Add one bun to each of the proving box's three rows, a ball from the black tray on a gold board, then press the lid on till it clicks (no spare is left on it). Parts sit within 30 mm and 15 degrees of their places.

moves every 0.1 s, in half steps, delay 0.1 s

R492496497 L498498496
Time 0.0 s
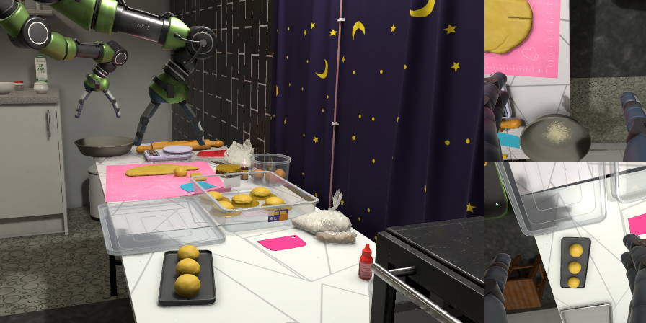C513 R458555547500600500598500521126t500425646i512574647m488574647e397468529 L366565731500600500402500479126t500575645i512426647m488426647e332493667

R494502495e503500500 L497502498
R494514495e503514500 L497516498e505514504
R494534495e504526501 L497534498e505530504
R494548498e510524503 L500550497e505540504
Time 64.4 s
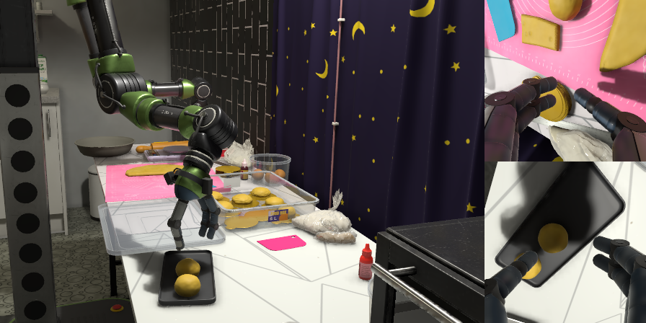C513 R475599503500600501561499579064t500459646i512540647m488540647e424531577 L466599731517589458466546582020t500519645i512482646m488482646e382533709

R487510485
hold
hold
hold
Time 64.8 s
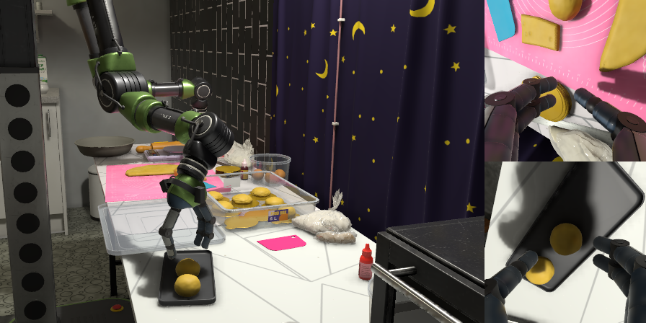C513 R473602500500600500566500575064t500459646i512540647m488540647e425530574 L466599731517589458466546582020t500519645i512482646m488482646e382533709

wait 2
R497506500
R497516500
R497528500
R497538500
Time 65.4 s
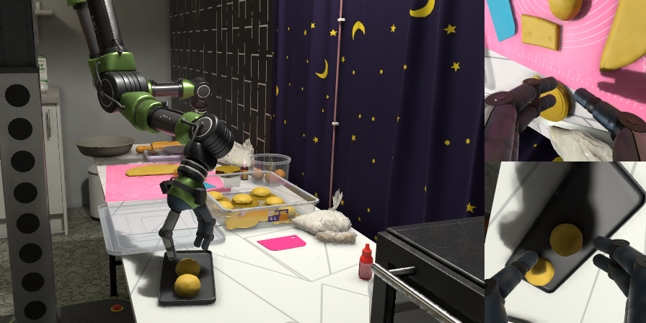C513 R473603500500600500566500575064t500459646i512540647m488540647e426529574 L466599731517589458466545582020t500519645i512482646m488482646e382533709

R497542500
R497540500
R498530503
R498518503
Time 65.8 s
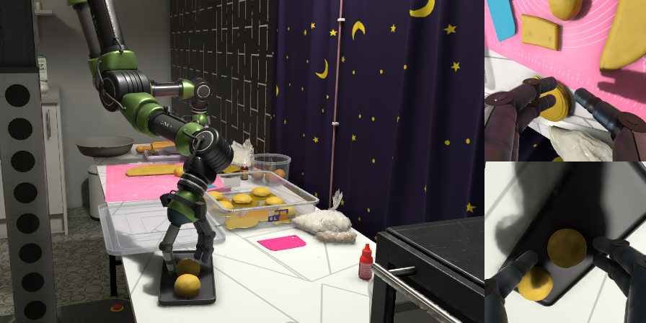C513 R473611499499600500566501575064t500459646i512540647m488540647e427528572 L466599731517589458466545582020t500519645i512482646m488482646e382533709

R499508502
hold
hold
Rt500504500i500496500m500496500
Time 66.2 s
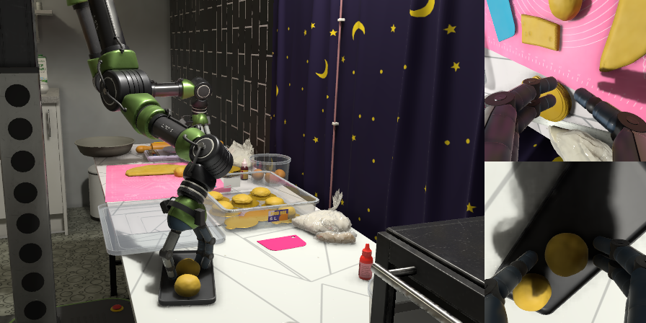C513 R473613500500600500566501575064t500459646i512540647m488540647e428528571 L466599731517589458466545582020t500519645i512482646m488482646e382533709

Rt500505500i500495500m500495500
Rt500505500i500495500m500495500
Rt500505500i500495500m500495500
Rt500505500i500495500m500495500
Rt500505500i500495500m500495500
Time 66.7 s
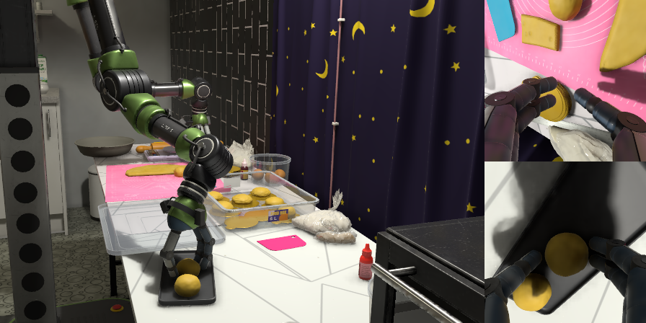C513 R473613500500600500566500575054t500464646i512535647m488535647e428528571 L466599731517589458466545582020t500519645i512482646m488482646e382533709

Rt500505500i500494500m500494500
Rt500506500i500494500m500494500
Rt500501500i500499500m500498500
Rt500504499i500497499m500497499
Rt500507498i500495498m500496498
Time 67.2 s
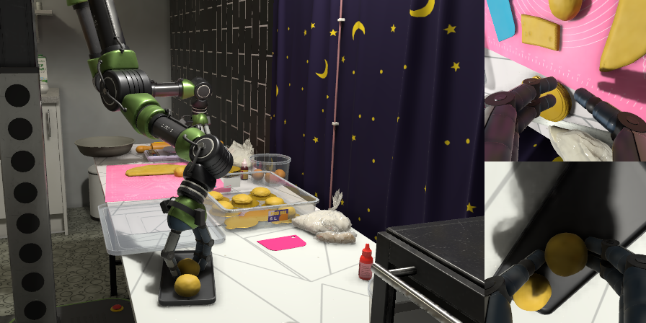C513 R473613500500600500566501575044t500468646i512531647m488530647e428528571 L466599731517589458466545582020t500519645i512482646m488482646e382533709

hold
Ri500495499m500495499
hold
hold
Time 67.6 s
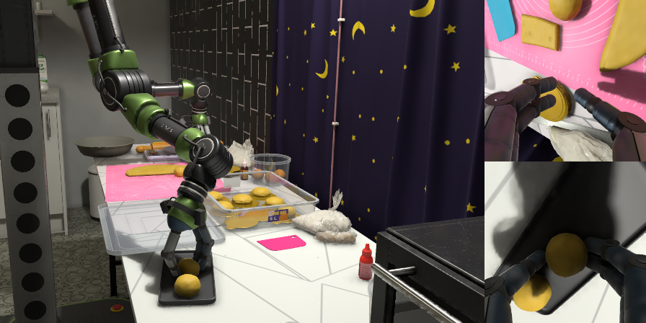C513 R473613500500600500566500575041t500470645i512530646m488529646e428528571 L466599731517589458466545582020t500519645i512482646m488482646e382533709

hold
hold
R499484502
R499470504
R502452514501498498500
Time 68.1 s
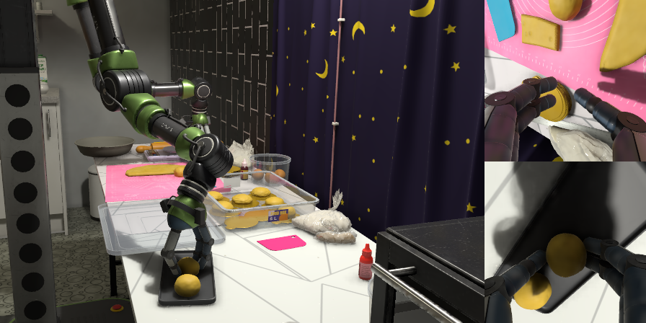C513 R473612500500600500566501575040t500471645i512529646m488528646e428528571 L466599731517589458466545582020t500519645i512482646m488482646e382533709

R508440529501492498500
R520434550500484500500
R528432572500478500500
R538442592500472500500
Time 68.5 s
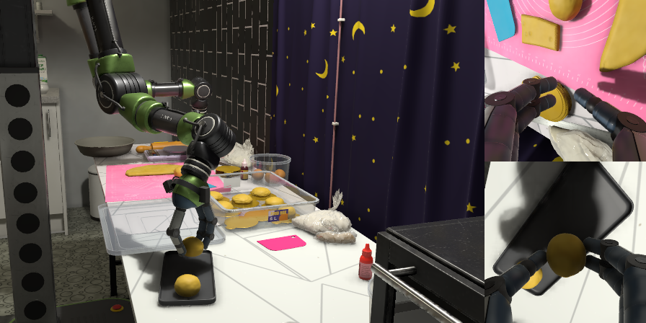C513 R475602506500600500561500579040t500471645i512528646m488528646e424531577 L466599731517589458466545582020t500519645i512482646m488482646e382533709

R543454606500468500500
R546470614500464500500
R547478616502464501500
R546488618503464500500
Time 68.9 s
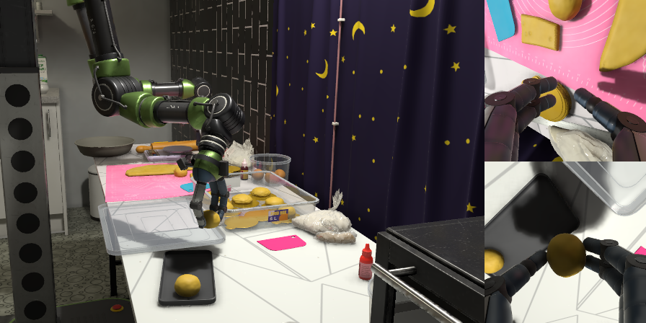C513 R484594525500600499543501590039t500471645i512528646m488528646e419533586 L466599731517589458466545582020t500519645i512482646m488482646e382533709

R548494618503464500500
R549498620501464498500
R549498620501464498500
R549498620501464498500
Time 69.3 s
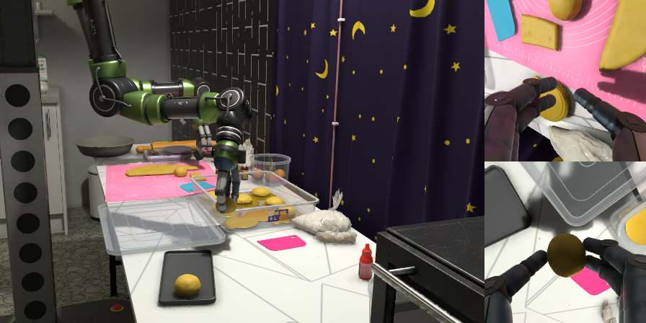C513 R493593547500600499521501598039t500471645i512528646m488528646e416535593 L466599731517589458466545582020t500519645i512482646m488482646e382533709

R550498619503464500500
R550500619503464500500
R550500619503464500500
R549500620501464498500
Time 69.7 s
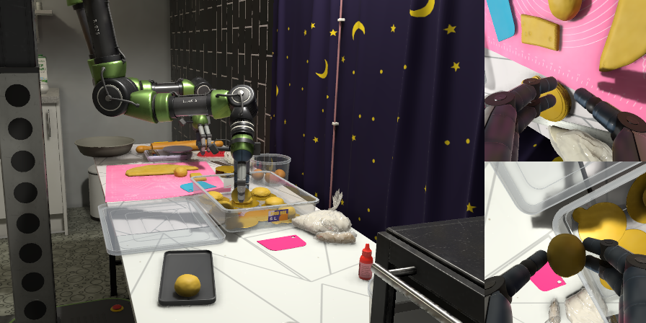C513 R502593569500600500498500600039t500472645i512528646m488528646e416535596 L466599731517589458466545582020t500519645i512482646m488482646e382533709

R548502618501466498500
R545514610501468498500
R540528596503472500500
R530548573502478501500
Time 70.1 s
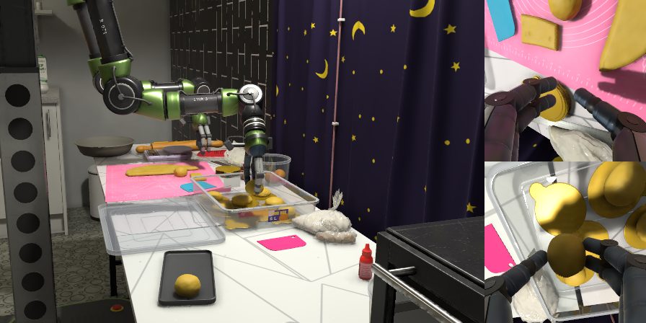C513 R511594590500600499477501597039t500472645i512528646m488528646e420534599 L466599731517589458466545582020t500519645i512482646m488482646e382533709

R521562551501484498500
R509568527
R503564510501496498500
R499550502
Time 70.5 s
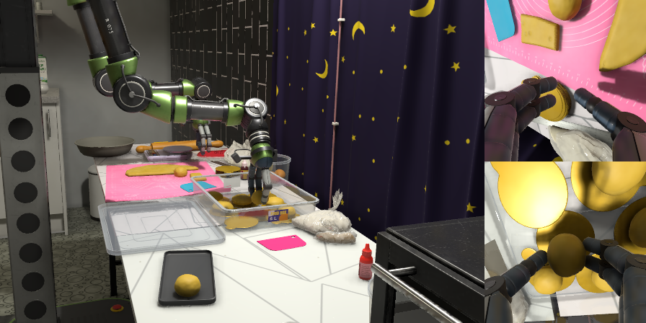C513 R515606599500600500468500595039t500472645i512528646m488528646e425533602 L466599731517589458466546582020t500519645i512482646m488482646e382533709

R498536499
R498522499
R498512499
Rt500501500i500499500m500499500
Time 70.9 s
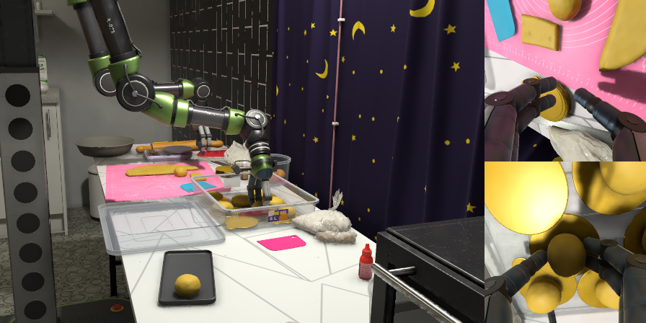C513 R515613599500600500468500595039t500472645i512528646m488528646e428532602 L466599731517589458466546582020t500519645i512482646m488482646e382533709

Rt500499500i500501500m500501500
Rt500498500i500502500m500502500
Rt500497500i500504500m500504500
Rt500496500i500505500m500505500
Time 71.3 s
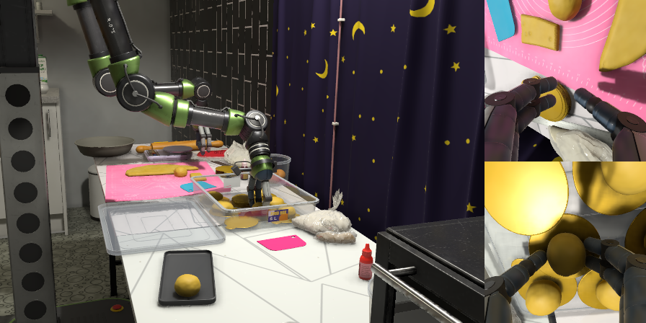C513 R515613599500600500468500595042t500470645i512530647m488529646e428532602 L466599731517589458466546582020t500519645i512482646m488482646e382533709

Rt500492500i500508500m500508500
hold
Rt500495500
hold
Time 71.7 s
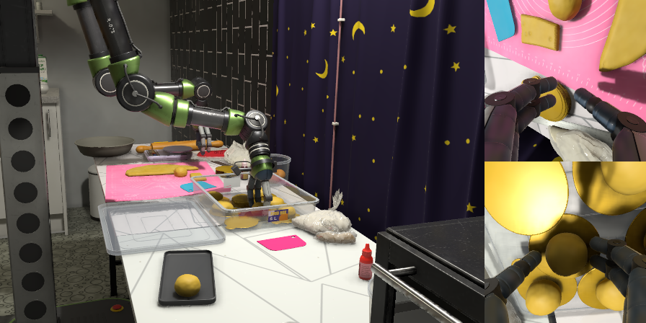C513 R515613599500600500468500595056t500463645i512537647m488537646e428532602 L466599731517589458466546582020t500519645i512482646m488482646e382533709

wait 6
R499486502
R498470499
R496448492
R492432481500502500500t500497500i500503500m500503500
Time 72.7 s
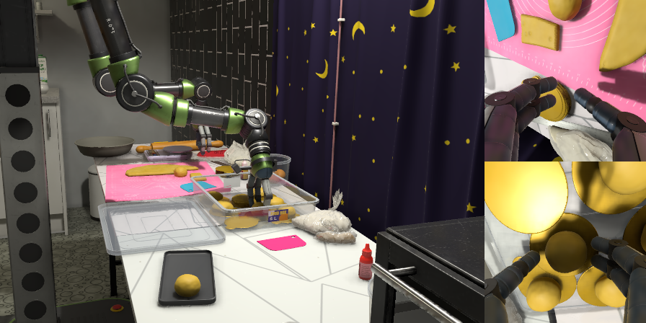C513 R515611599500600500468500595059t500462645i512538646m488537646e427532602 L466599731517589458466546582020t500519645i512482646m488482646e382533709

R484422462
R477424442500504500500i500502500
R470440417500504500500
R464460399500506500500
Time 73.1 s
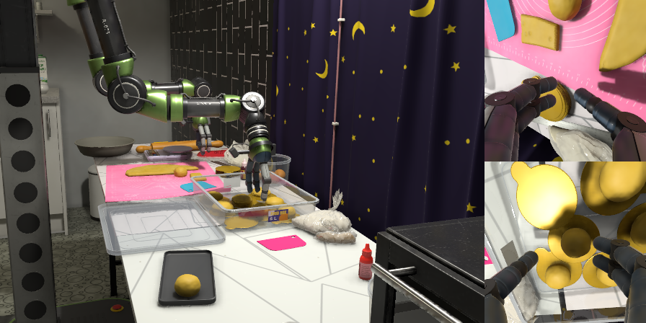C513 R513598593500600500469500595063t500459645i512540646m488540646e422534600 L466599731517589458466546582020t500519645i512482646m488482646e382533709

R459480386499506502500
R457490379499506502500
R455498378499506502500
R455498378498506499500
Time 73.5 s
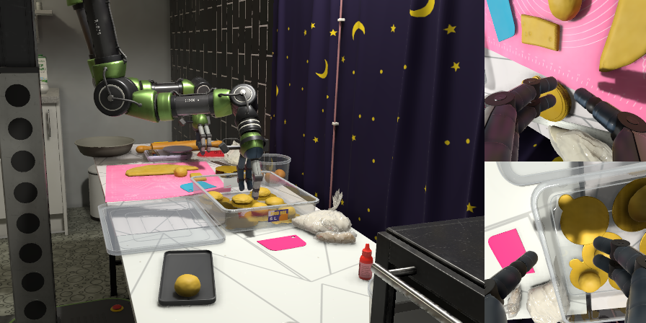C513 R506593573500600500472499596064t500459645i512540646m488540646e415535597 L466599731517589458466546582020t500519645i512482646m488482646e382533709

R455500378498506499500
R455498378498506499500
R455498378497506500500
R455498378497506500500
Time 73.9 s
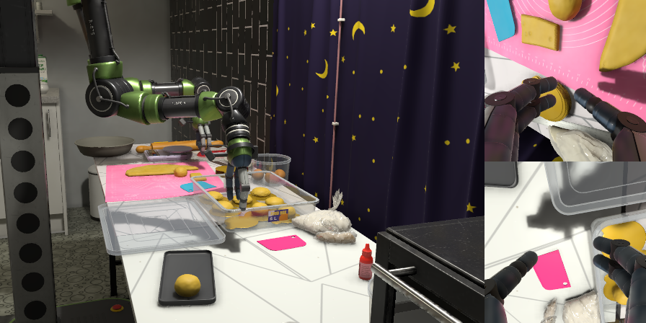C513 R498593550500600501476499597064t500459645i512540646m488540646e412535594 L466599731517589458466546582020t500519645i512482646m488482646e382533709

R455498378497506500500
R455498378500506500500
R455500378500508500500
R455502378
